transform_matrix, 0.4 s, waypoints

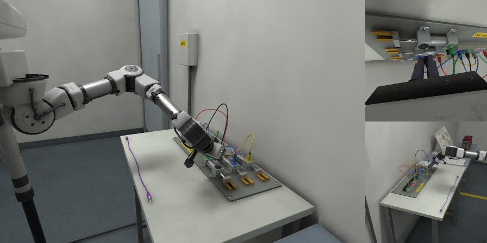R 835 -98 938, 65 30 -70, -42 91 0, 12. Base. Camera 431 -699 1335, 37 87 -33, 92 -38 1
matrix: -0.636 -0.421 0.647 0.835 -0.292 0.907 0.302 -0.098 -0.714 0.003 -0.700 0.938; gripper: 0.012
base: 0.000 0.000 0.000

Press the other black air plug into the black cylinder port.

matrix: -0.636 -0.420 0.647 0.834 -0.292 0.907 0.302 -0.099 -0.714 0.003 -0.700 0.919; gripper: 0.000
